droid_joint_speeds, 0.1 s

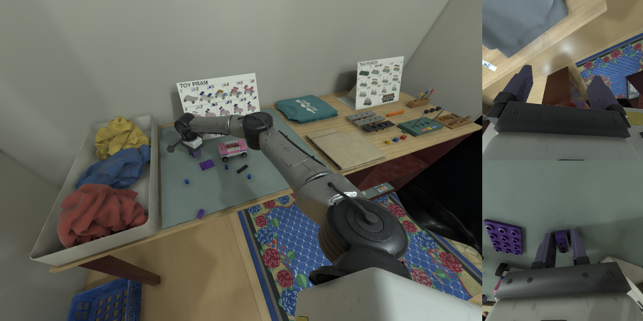R joints 82 51 -94 54 -88 79 -75, 616 -526 27, 0 0 -100, 98 -22 0, 28. L joints 2 115 11 116 118 -90 28, 366 446 307, 0 0 -100, 0 -100 0, 94. Torso joints 224. Head -69 47. Camera 189 -74 593, 25 -63 -73, -93 -36 0

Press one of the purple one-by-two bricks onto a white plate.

[0.00, 0.00, 0.00, 0.00, 0.00, 0.00, 0.00, 0.92, 0.00, 0.00, 0.00, 0.00, 0.00, 0.00, 0.00, 0.00, 0.000, 0.00, 0.00]
